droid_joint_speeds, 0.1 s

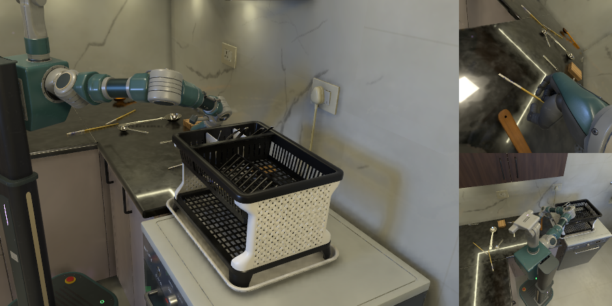R joints -42 105 17 91 143 -56 -90, 439 -383 75, -1 0 -100, 27 96 0, 9, tips 18 30 106, 18 64 108, 6 44 74, -10 40 66, -21 39 60. Torso joints 716. Base. Camera -766 -1356 761, 75 52 -41, 58 -81 4

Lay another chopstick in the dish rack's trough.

[-0.74, 0.29, 0.27, 0.11, 0.28, 0.53, -0.22, 0.90, 0.000, 0.000, 0.000, 0.000, 0.000, 0.000, 0.000, 0.000, 0.000, 0.000, 0.000, 0.000, 0.000, 0.000, 0.000, 0.000, 0.000, 0.000, 0.00]
